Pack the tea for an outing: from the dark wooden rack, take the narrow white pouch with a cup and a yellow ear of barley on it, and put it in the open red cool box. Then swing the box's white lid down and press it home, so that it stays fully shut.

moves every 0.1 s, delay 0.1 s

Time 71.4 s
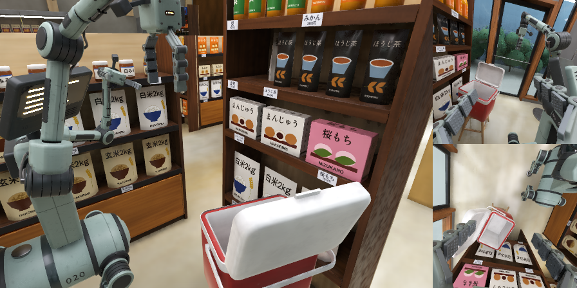C523 R472519382500600500442500582116e405498414 L411536501560507420429458443116e352614558

hold
R500497500 L500497500
R500491500e500491500 L500491500e500490500
R500483500e500482500 L500482500e500482500
R500476500e501478500 L499477500e500477500
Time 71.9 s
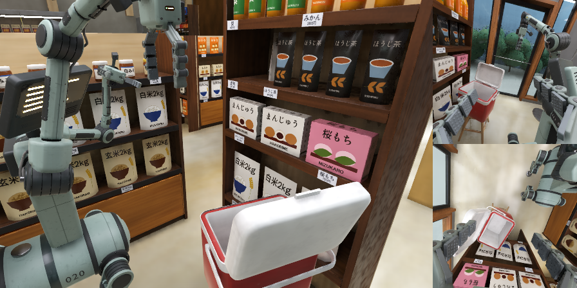C523 R472515382500600500442500582116e405494413 L411531501560507420429458443116e352609558

R500475500e501479498 L500476500e501476501
R500478500e501479498 L501477500e501477501
R500482500e499480501 L500482500e500481500
R500489500e498482503 L500489500e498489498
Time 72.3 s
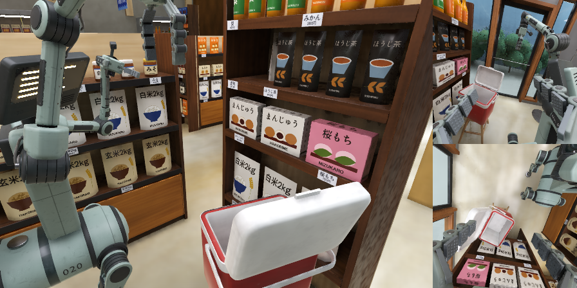C523 R472506381500600500442500582116e405487413 L411522501560507420429458443116e353601558

L500496500
hold
hold
hold
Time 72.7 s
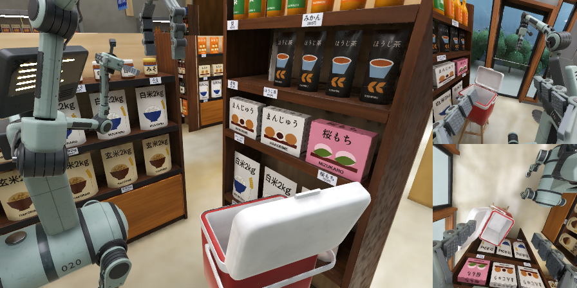C523 R472504382500600500442500582116e404483414 L411521501560507420429458443116e352598558

hold
R509499503497499498500
R519498506493497495500
R528498509489496493500
R534497511487495491500
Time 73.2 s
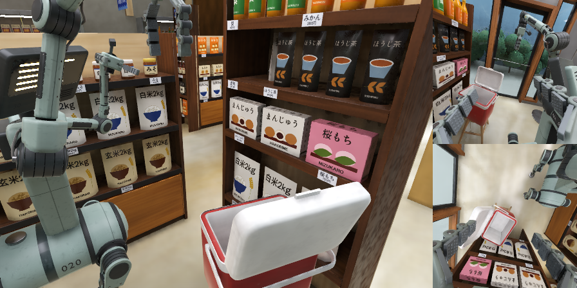C523 R478503383504600493440508580116e408485417 L411521501560507420429458443116e352598558

R539496512485495490500e511508517
R540496512485495490500e510509517
R540497512485494489500e510510519
R539497513485494489500e509512520
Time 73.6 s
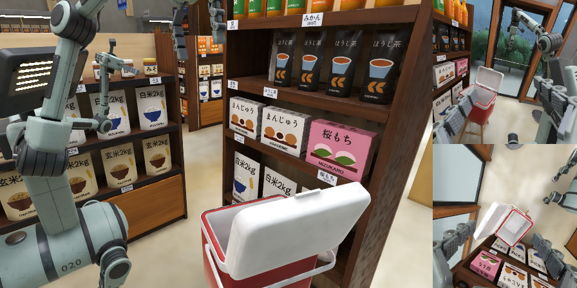C523 R495502387519594472437534570116e413489425 L411521501560507420429458443116e352598558

R539497513484495489500e509513519
R539497513484495489500
R539498513485494489500
R539498513485494489500
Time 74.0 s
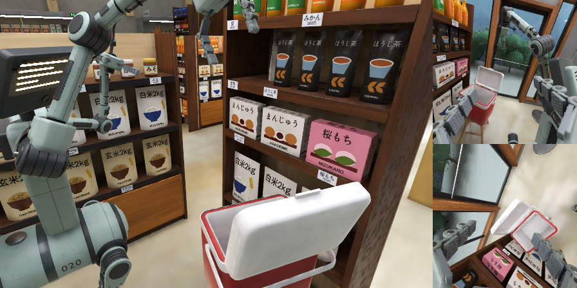C523 R510501392533583455438555556116e417493431 L411521501560507420429458443116e352598558

R538499513484494490500
R538499514484494490500
R537500514485494489500e507516518
R536500513485494489500e505516517
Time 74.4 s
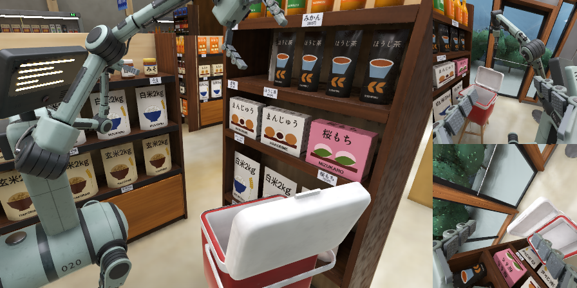C523 R530501398549562439444576532116e424503441 L411521501560507420429458443116e352598558

R533500513484493490500e506518518
R532500513484493490500e506520518
R531500513485493489500e506520518
R529500512485493489500e506521517
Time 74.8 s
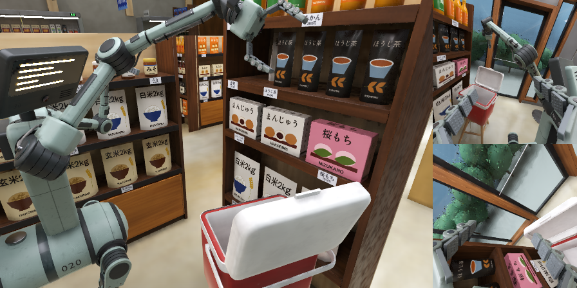C523 R543501402561541433452587510116e427509446 L411521501560507420429458443116e352598558

R527501511485493490500e506522516
R526502512485493490500e507524516
R524501512485493490500
R521501512485492491500
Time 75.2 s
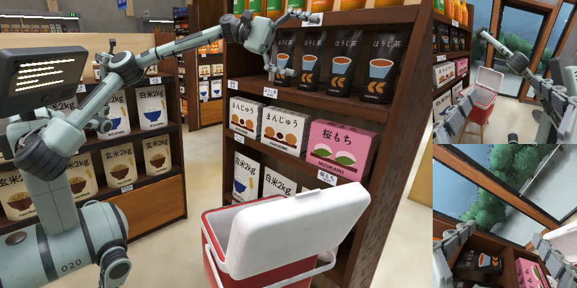C523 R556501407573516433466593485116e430518453 L411521501560507420429458443116e352598558

R519501513485491491500
R516500515485491491500
R514501517485491492500
R511501518485490493500
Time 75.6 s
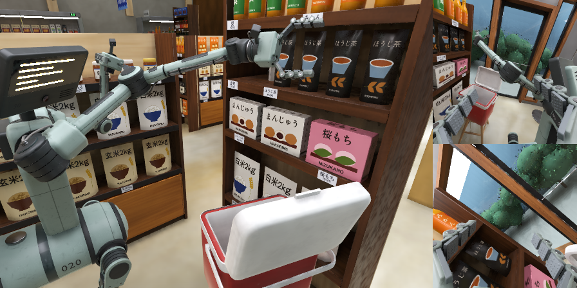C523 R565502414582489444483589457116e434534460 L411521501560507420429458443116e352598558

R508501519485490493500
R505500520485490494500
R503501522485489495500
R500500522485489495500
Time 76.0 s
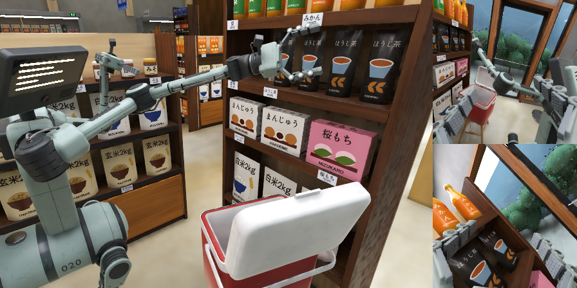C523 R569502421587473459496579439116e436544463 L411521501560507420429458443116e352598558

R497501525485489495500
R495502528485489496500
R491503532485489497500
R487503534485488498500e499531502 Le500500500
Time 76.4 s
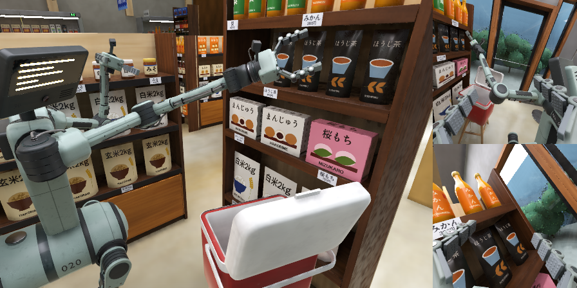C523 R568502432590461482512563423116e437560465 L411521501560507420429458443116e352598558

R483503537485488499500e497528502
R481504538485489499500e497527501
R478505541485489500500e498530499
R477507544485488500500e499530497
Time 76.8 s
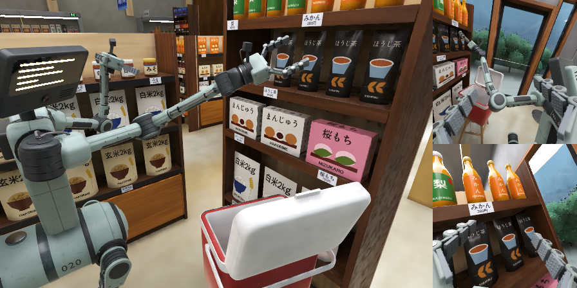C523 R560504451591460511529541413116e435575466 L411521501560507420429458443116e352598558

R475509545485489501500e497528497
R473510546485490501500e496526497
R471511546486490501500e496523497
R471512546487491501500e496521497
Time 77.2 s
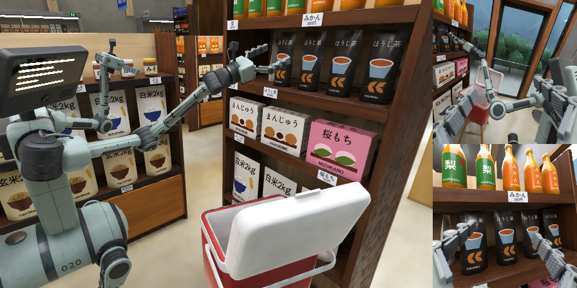C523 R551508469589466531540524412116e434584466 L411521501560507420429458443116e352598558

R471513545488492502500e497519496
R472514544488492502500e497517496
R473513542489492502500e500516494
R475512540490493502500e507516490
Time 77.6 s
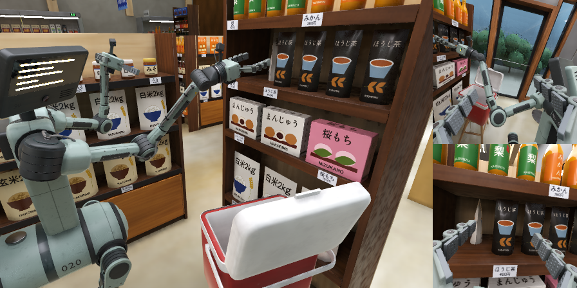C523 R538514490585477547550509414116e431592465 L411521501560507420429458443116e352598558

R480509531492494501500e510513489
R487507521494496501500e510508490
R494503510e507504494
R499500502499499500500
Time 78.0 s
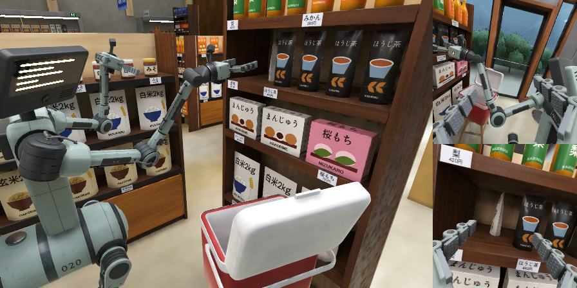C523 R529518505581486557557500418116e434598461 L411521501560507420429458443116e352598558

hold
hold
hold
R500500500
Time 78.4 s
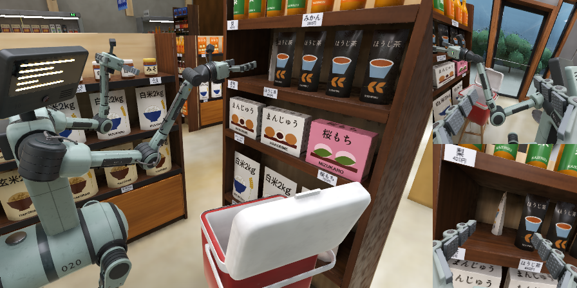C523 R529518505581486557558500418116e434598460 L411521501560507420429458443116e352598558

R504501504500499500460
R511502510500499500460
R516503514500499501460
R517503517499498501500
